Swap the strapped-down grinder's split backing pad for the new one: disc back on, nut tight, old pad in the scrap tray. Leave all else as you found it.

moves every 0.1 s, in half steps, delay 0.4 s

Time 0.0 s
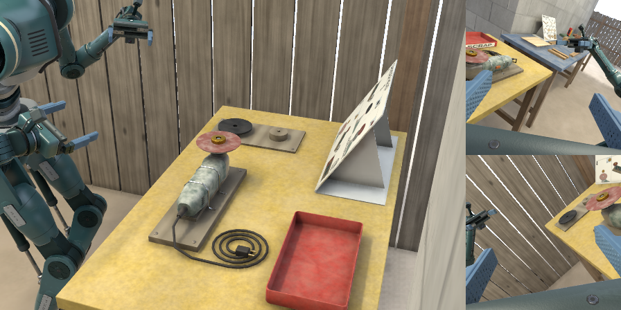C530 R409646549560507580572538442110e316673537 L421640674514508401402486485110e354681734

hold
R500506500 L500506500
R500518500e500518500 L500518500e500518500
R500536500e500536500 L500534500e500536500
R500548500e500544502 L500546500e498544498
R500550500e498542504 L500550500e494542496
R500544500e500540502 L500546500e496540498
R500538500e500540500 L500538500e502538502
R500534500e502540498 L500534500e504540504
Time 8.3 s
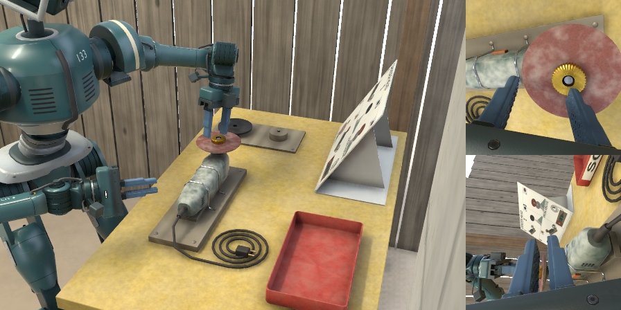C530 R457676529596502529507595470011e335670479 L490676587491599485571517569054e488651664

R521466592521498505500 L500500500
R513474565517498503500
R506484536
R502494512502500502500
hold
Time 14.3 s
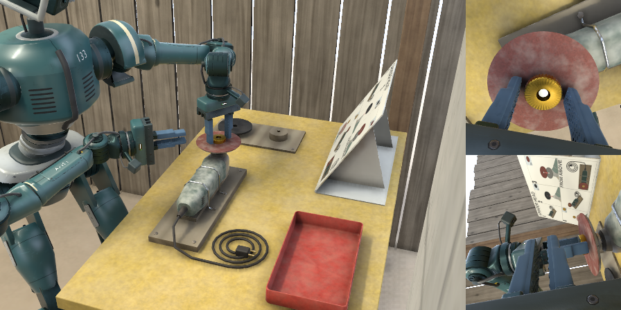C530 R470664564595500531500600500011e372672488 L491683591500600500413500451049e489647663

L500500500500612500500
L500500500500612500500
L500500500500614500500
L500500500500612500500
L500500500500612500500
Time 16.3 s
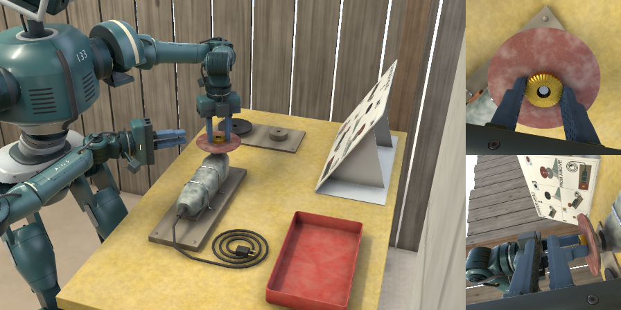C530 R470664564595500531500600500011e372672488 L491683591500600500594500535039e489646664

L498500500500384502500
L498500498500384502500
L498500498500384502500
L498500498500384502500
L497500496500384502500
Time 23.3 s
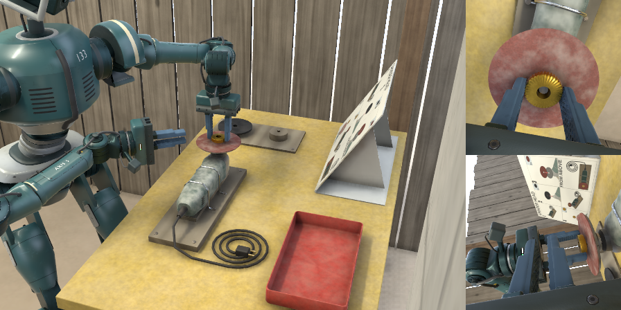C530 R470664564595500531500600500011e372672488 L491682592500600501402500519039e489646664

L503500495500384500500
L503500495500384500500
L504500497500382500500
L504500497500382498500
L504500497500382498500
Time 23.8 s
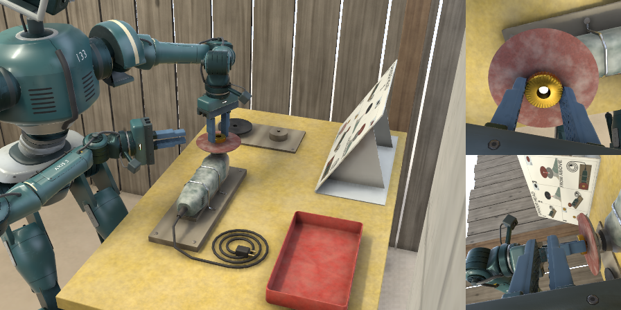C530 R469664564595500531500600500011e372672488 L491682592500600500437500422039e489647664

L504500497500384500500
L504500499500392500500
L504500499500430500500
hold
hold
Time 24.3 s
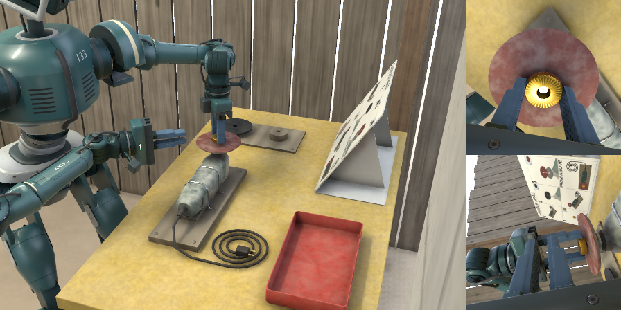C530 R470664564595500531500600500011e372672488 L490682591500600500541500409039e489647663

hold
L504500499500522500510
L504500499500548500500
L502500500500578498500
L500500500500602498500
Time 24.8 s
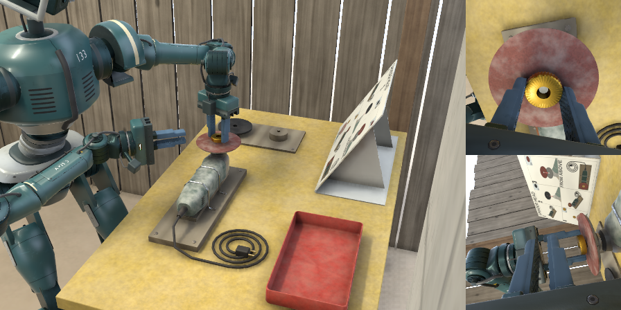C530 R470664564595500531500600500011e372672488 L491682591500600500574500433039e489647663

L500500500500610500500
L500500500500610500500e501492504
L500500500500612498500
L500500500500612498500
L500500500500614500500
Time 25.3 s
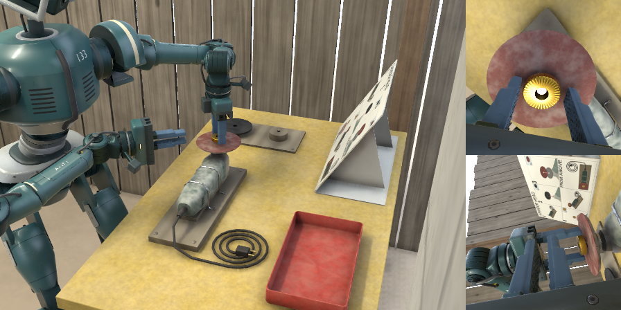C530 R470664564595500531500600500011e372672488 L491682591500600500519500402049e489647663

L500500500500612500500
L500500500500612500500
L500500500500612500500
L500500500500612500500
L500500500498612498500
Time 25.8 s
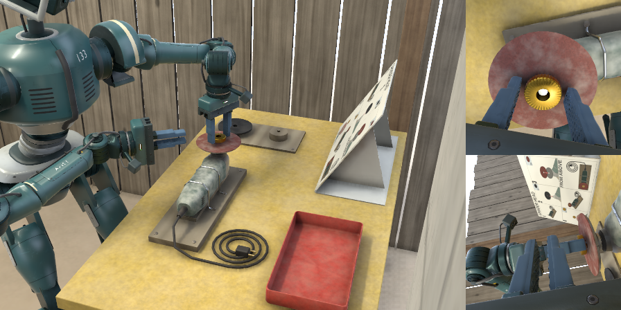C530 R470664564595500531500600500011e372672488 L491682591500600500424500435049e489646663

L500500500498610498500
L500500500500610500500
L500500500500612500500
L500500500500612500500
L500500500500612500500
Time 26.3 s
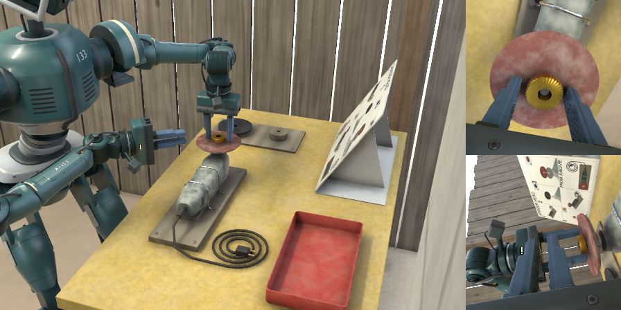C530 R470664564595500531500600500011e372672488 L491682591500600500406500534049e489646664

L500500500500612500500
L500500500500612498500
L500500500500612498500
L500500500500612500500
L500500500500612500500
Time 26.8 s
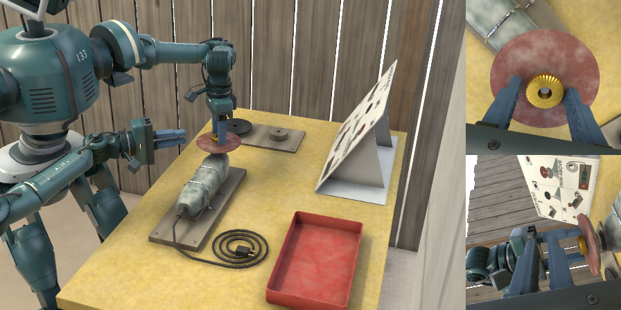C530 R470664564595500531500600500011e372672488 L491682591500600500483500598049e489646663

L500500500500612500500
L500500500500604500460
L500500500500566500460
L500500500500524500460
L500500502500502500490
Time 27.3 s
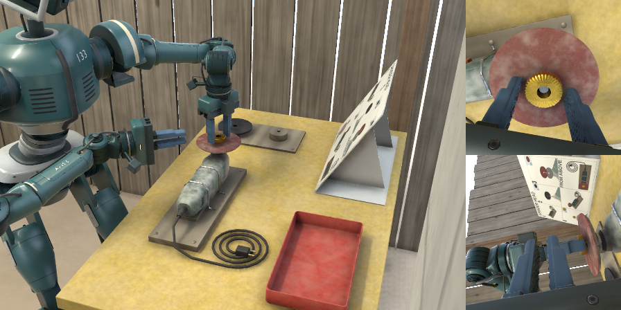C530 R470664564595500531500600500011e372672488 L491682591500600500577500564049e490646664

L500500500500490500490
L500500500500450500490
L500500500500408500500
L500500500500390500500
L500500500500384500500
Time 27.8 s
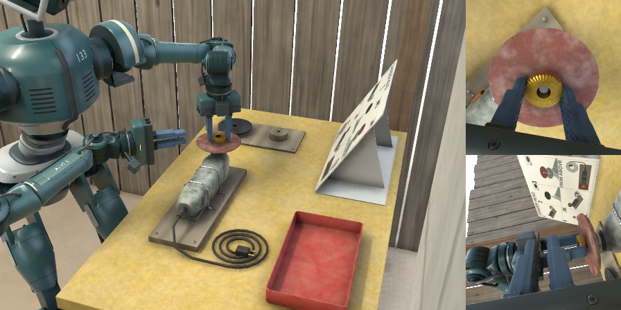C530 R470664564595500531500600500011e372672488 L491682591500600500595500530039e490646664

L500500500500382500500
L500500500500382502500
L500500498500384502500e502494498
L500500498500382500500
L500500498500382500500
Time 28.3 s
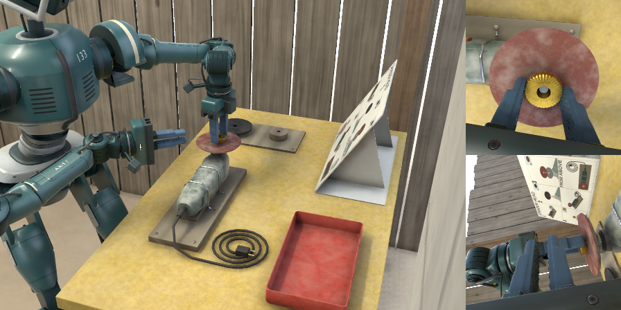C530 R470664564595500531500600500011e372672488 L491682591500600500536500593039e489646664

L500500498500384502500
L499500496500384502500
L499500496500384500500
L501500496500384500500
L501500496500384500500
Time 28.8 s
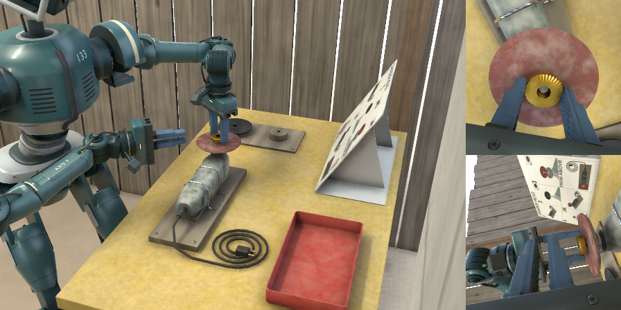C530 R470664564595500531500600500011e372672488 L491682592500600500434500575039e489645664

L501500496498384500500
L501500496498382500500
L503500495500382500500
L504500497500382500500
L502500498500384500500
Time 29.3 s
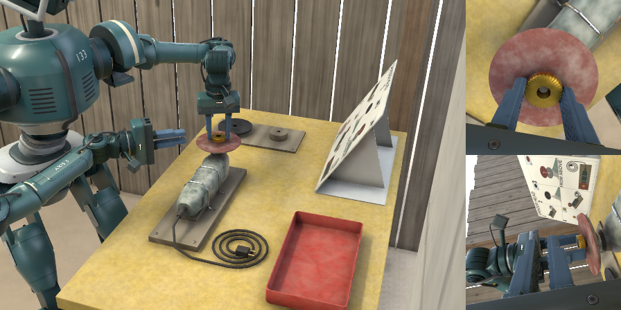C530 R470664564595500531500600500011e372672488 L491682592500600501403500477039e489646664

L502500498500384500500
L502500498500384500500
L502500498500384500500
L502500498500384500500
L502500498500390500500
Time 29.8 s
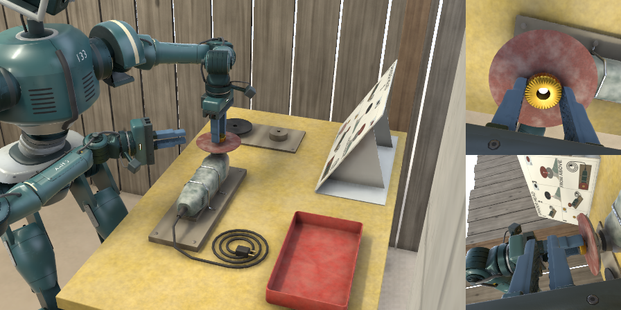C530 R470664564595500531500600500011e372672488 L491682592500600500476500403038e489647663

L502500498500430500500
L502500498500476500500
hold
hold
L502500498500522500511
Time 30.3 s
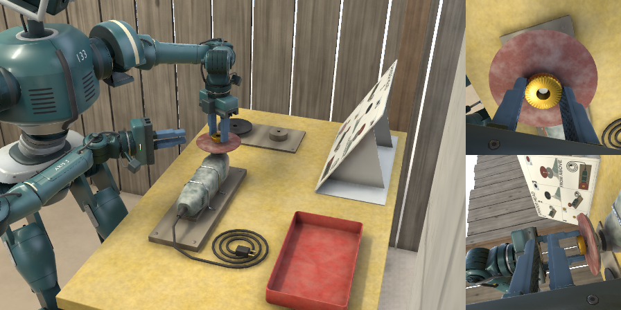C530 R470664564595500531500600500011e372672488 L491682592500600500571500430038e489647664

L502500498500548500500
L502500498500578500500
L500500500500602500500
L500500500500612498500
L500500500500612498500
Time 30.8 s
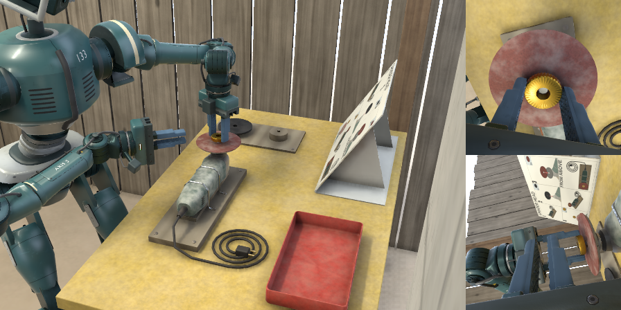C530 R470664564595500531500600500011e372672488 L491682591500600500566500425043e489647664

L500500500500612500500
L500500500500612500500
L500500500500612500500
L500500500500612498500
L500500500498612500500
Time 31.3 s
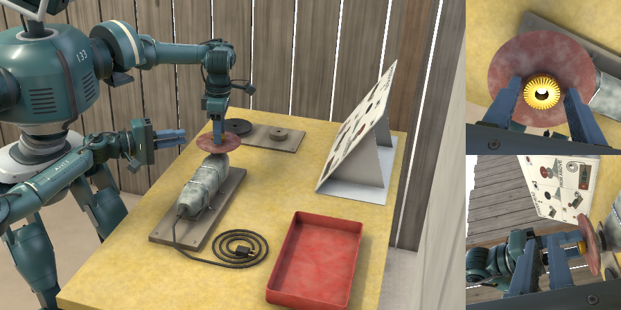C530 R470664564595500531500600500011e372672488 L491682591500600500477500403049e490647663

L500500502500612500500
L500500502500612500500
L500500500500612500500
L500500500498612500500
L500500500498612498500e499492504
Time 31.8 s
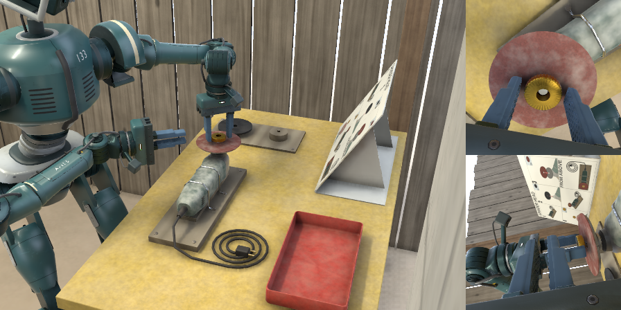C530 R470664564595500531500600500011e372672488 L491682591500600500404500472049e490647663

L500500500500614498500
L500500498500614500500
L500500500500612500500
L500500500500610500500
L500500500500612500500
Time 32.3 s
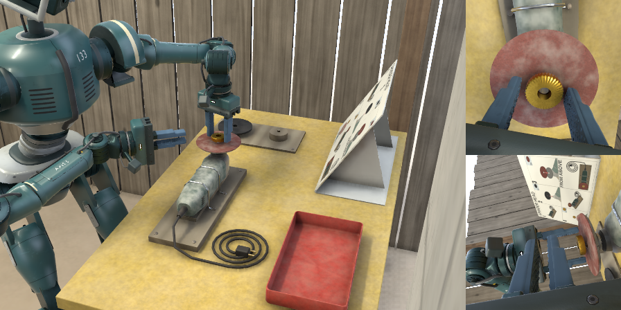C530 R470664564595500531500600500011e372672488 L491682591500600500428500569049e489646664

L500500500500612500500
L500500500500612498500
L500500500500612498500
L500500500500612500500
L500500500500604500460
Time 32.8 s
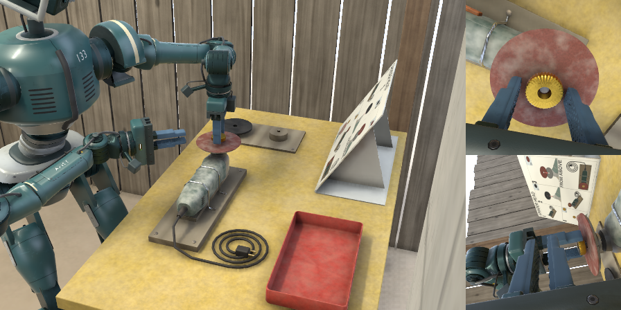C530 R470664564595500531500600500011e372672488 L491682591500600500525500597049e490646663

L500500500500564500460
L500500500500522500460
L502500500500504500461
L502500500500492500500
L502500500500450500500
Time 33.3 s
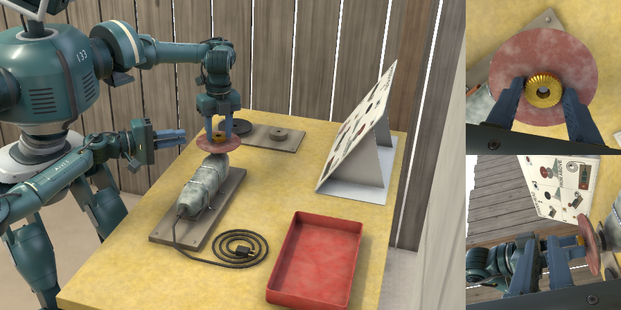C530 R470664564595500531500600500011e372672488 L491682591500600500594500533040e490646663

L502500500500408500500
L500500500500386500500
L500500500500384500500
L500500500500384502500
L500500500500384502500
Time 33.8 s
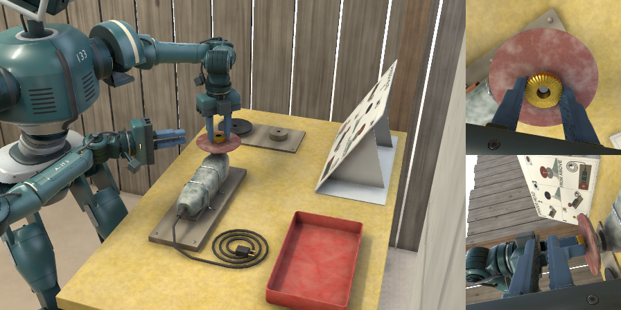C530 R470664564595500531500600500011e372672488 L491682591500600500586500551038e490646663

L500500498500382500500e501494504
L500500498500382500500
L500500498500382500500
L500500498500384502500
L499500496500384502500
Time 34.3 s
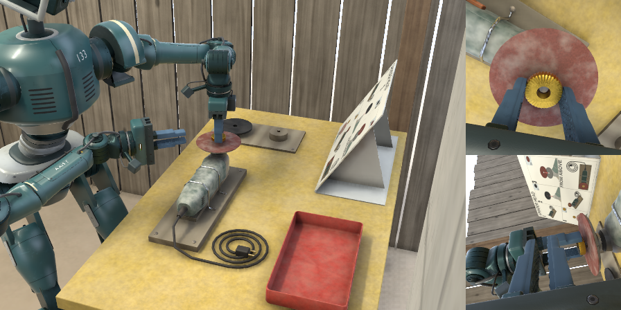C530 R470664564595500531500600500011e372672488 L491681592500600500495500600038e489646664

L499500496500384500500
L501500496500384500500
L501500496498384500500
L501500496498384500500
R500504502 L501498496498384500500
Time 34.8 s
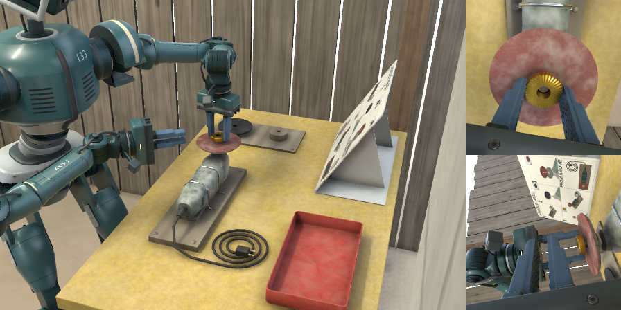C530 R470664564595500531500600500011e372672488 L491681592500600501408500540038e489646664

R499520518502496500500 L503498495498384500500
R496536535502492500500 L503498495498384500500
R492546548500490500500 L503498495500382500500
R492552552500488500500 L504496497500382500500
R498552553500488500500 L504496497500382500500
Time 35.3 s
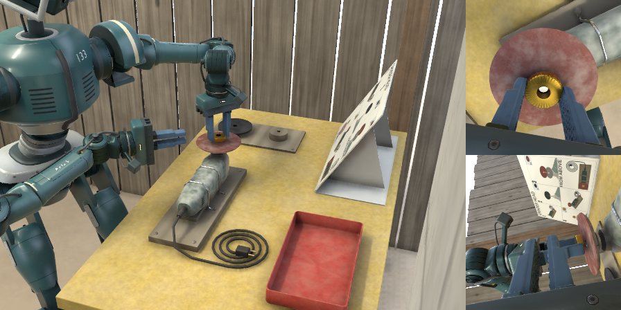C530 R470665565595500532500600500011e372673488 L491681592500600501422500438038e489646664

R506546548500490500500 L504494497500384498500
R517536540500494500500 L504494499500384498500
R523524529500496500500 L504494499500390500500
R516510514 L500498500500432502500
L500500500500474500500
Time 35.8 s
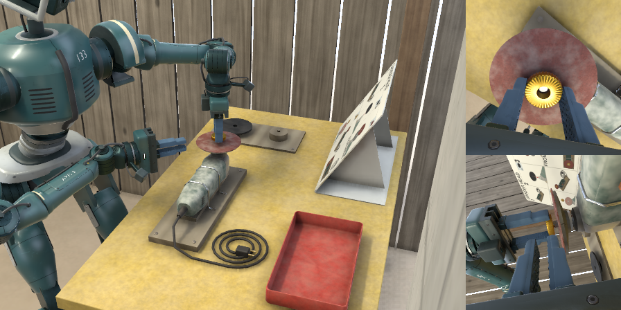C530 R469678578591500541500600500011e372683496 L491681591499600501519501402038e490647663

L500500500
R500500500
L500496502500502500500
L502478514500506500500
L507464531500512500500
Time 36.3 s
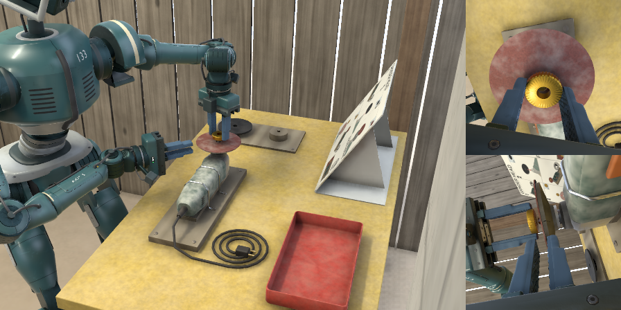C530 R472682583590500543500600500011e374687502 L491680591500600500574500433038e490647663

L514474563500522500500
L521496592500532500500
L523506604500538500500
L523506604500538500500e404378582
L524514601500536500500e408402557
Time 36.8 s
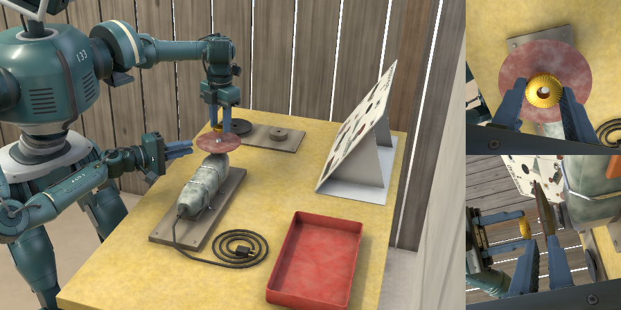C530 R472682583590500543500600500011e374686502 L492675596500600500569500428038e489644666

R502502500 L524526597500534500500e421432539
R507502503 L518554572500526500500
R513502506 L511584541500516500500
R515502508 L505602517
R515500508 L501606506
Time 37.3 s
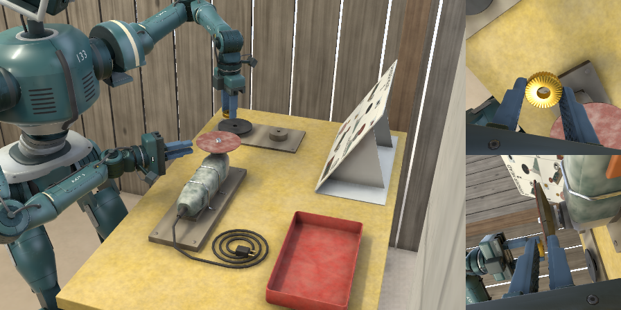C530 R472682583590500543500600500011e374686502 L499678624500600500542500409038e467615689

R513500506 L500598500
R511500504 L500584498
R509500505 L500560498
R507498505 L500534500
R507500503 L500520500
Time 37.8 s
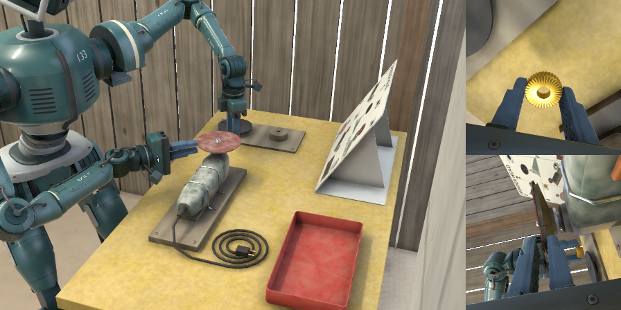C530 R476683585590500543500600500011e377687504 L501702632499600500532500405038e465613690

R506500501 L500516500
R504500501
hold
hold
R502500500 L500506500500500500520
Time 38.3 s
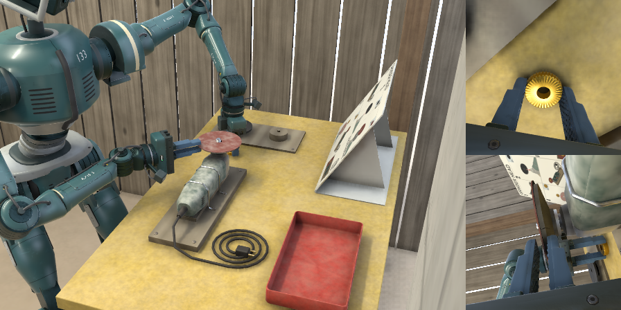C530 R478683586590500543500600500011e379686506 L501715632500600500532500405038e470619687

R498500498500500500489 L500502500
L500476500
L500442498500500500540
R498494498 L498418500500500500540e468472517
R498490498 L498406500500502500540
R498484498 L500398500500500500534
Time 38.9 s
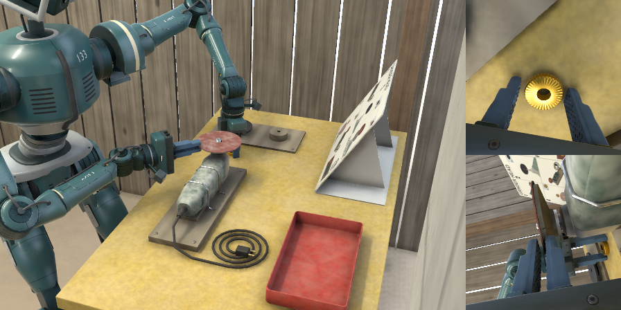C530 R478683585590500543500600500003e379686505 L501715632500600500532500405054e471619687

R498476498 L500396500500502500500
R498462490 L499396492498512500500
R495454479 L495404483494524499500
R485466448 L491430469489542498500
R477482421e456468438 L487456458487558496500
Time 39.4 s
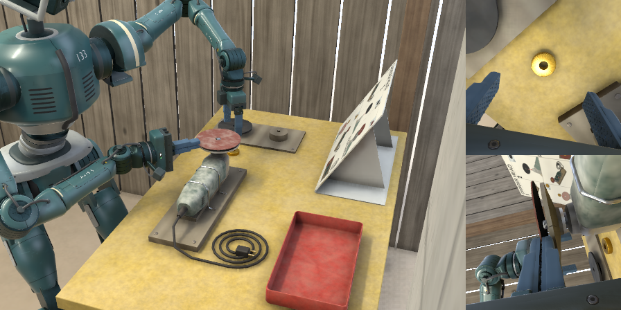C530 R477680585590500543500600500000e379685504 L500691632500600500532500405098e463612691

R473492407 L486478450487564494500
R473496405 L488492449489564492500
R473498405 L488498451488564488500e518528497
R473496405 L486502452488562488500
R472496403 L486502450488562486500
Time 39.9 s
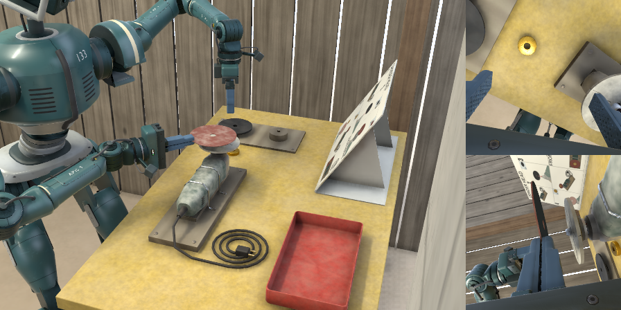C530 R473672572590500543500600500000e376677493 L498672624502600492496492400110e458610693

R473498409 L486504450487562484500
R478498427 L486504452487562484500
R483500444 L486502452487562482500
R491500471 L488502451489562480500
R498500490 L488502453490560477500
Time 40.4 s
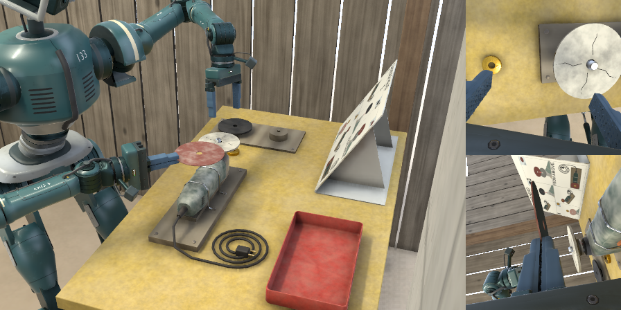C530 R465671546590500543500600500000e355671481 L495672611504598479439486422110e463617692

L489502459491550479500
L491502469492536485500
L495500483495520493500
L499500496
L500500500500500500500
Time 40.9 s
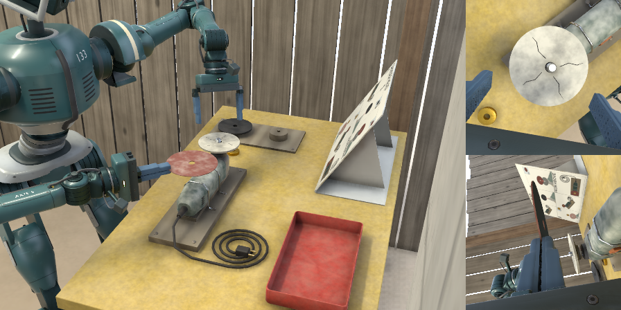C530 R462671536590500543500600500000e346669478 L491672598506594467405496469110e469621689

hold
L500504502
L498522514
L496540525
L498548523
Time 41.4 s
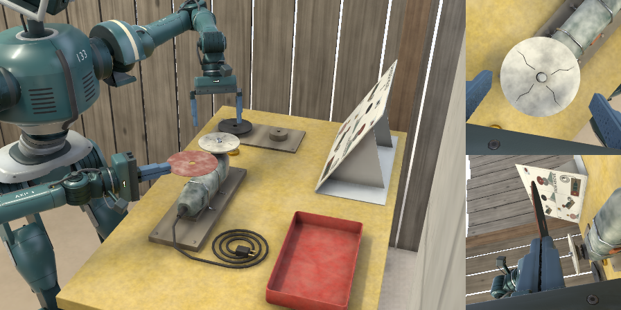C530 R462671536590500543500600500000e346669479 L490673595507593463402500482110e470622688

L498546514
R500500500 L499536504
L500528498
L501520494
L501514494
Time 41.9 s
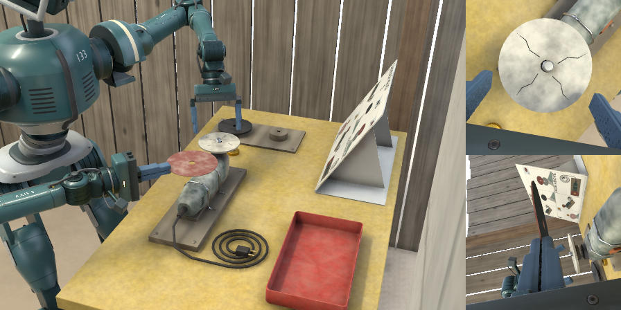C530 R462671536590500543500600500000e346669479 L490681599507593463402500482110e466619690

L502508498
hold
hold
L500498500500500500483
hold
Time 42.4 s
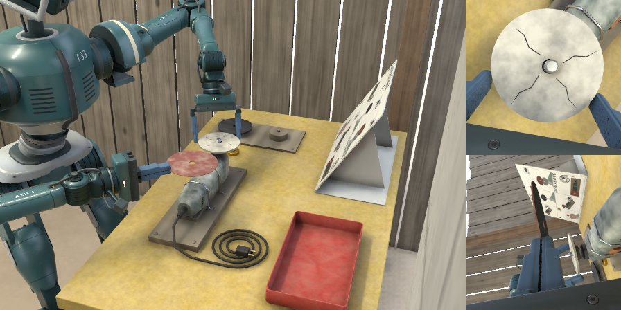C530 R462671536590500543500600500000e346669478 L490687598506593463402500482110e468620689

hold
hold
hold
L500494500
L498488500
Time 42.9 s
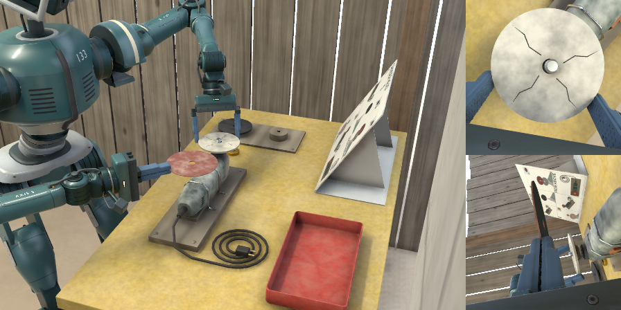C530 R462671536590500543500600500000e346669478 L490687598506593463402500482104e468620689

L498480500
L500476500
L500474500
L500472500
L500466498
L500466500
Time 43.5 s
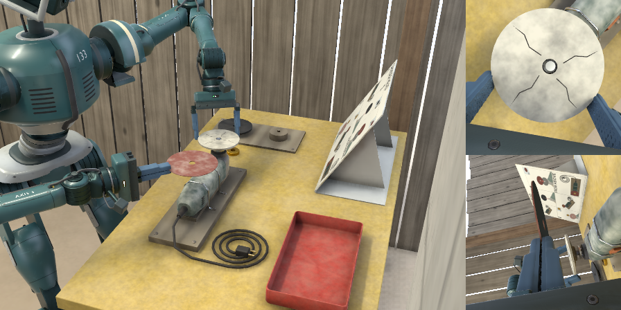C530 R462671536590500543500600500000e346669478 L490684598507593463402500482104e467619689

L500480500e498506502
L500492500
hold
hold
L516500475500492500500
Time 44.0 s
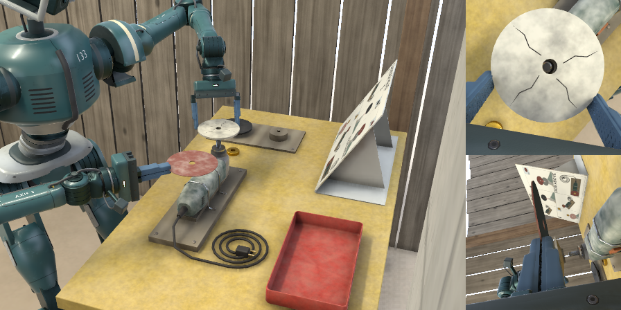C530 R462671536590500543500600500000e346669478 L490676598507593463402500482104e466619690

L532498450500484500500
L548498432500478500500
L556496420500472500500
L559498413500470498500
L559498412500472498500
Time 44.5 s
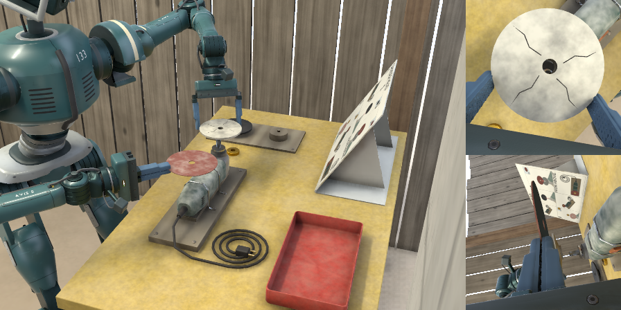C530 R462671536590500543500600500000e346669478 L492676595508593464403500478104e469621689

L559502413500472498500e552554394
L559506413500472498500e540538398
L559510413500474498500
L559512413500476500500
L557518416500476500500
